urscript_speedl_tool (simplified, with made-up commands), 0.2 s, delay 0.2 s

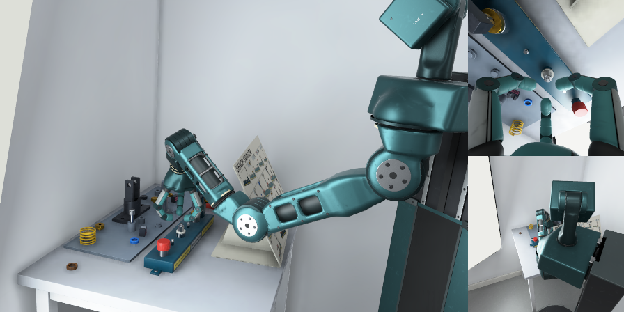R -118 482 1110, 0 100 -1, 6 -1 -100, 35, tips 0 -26 136, 22 13 137, -22 13 137. Base. Camera 563, 2 25 97, 100 -8 0

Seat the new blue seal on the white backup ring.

speedl(in_tool([-0.188, -0.032, 0.035, -0.03, 0.00, -1.15]), a=5)
rq_move(193)
set_thumb([0.000, 0.000, 0.000])
set_index([0.000, 0.000, 0.000])
set_middle([0.000, 0.000, 0.000])
set_base([0.000, 0.000, 0.00])
